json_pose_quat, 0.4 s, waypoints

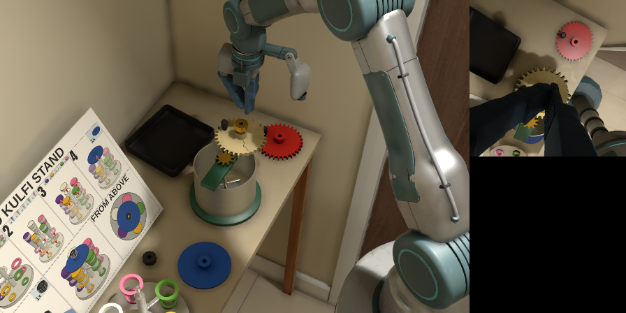R 581 -176 206, 0 0 -100, -93 -36 0, 0. Camera -70 607 1234, 43 -49 -76, -75 -66 0
{"arm": {"position": [0.581, -0.176, 0.206], "rotation": [0.001, 0.825, -0.565, 0.002], "gripper": 0.000}}

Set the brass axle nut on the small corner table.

{"arm": {"position": [0.566, -0.151, 0.209], "rotation": [0.000, 0.577, -0.817, 0.003], "gripper": 0.039}}
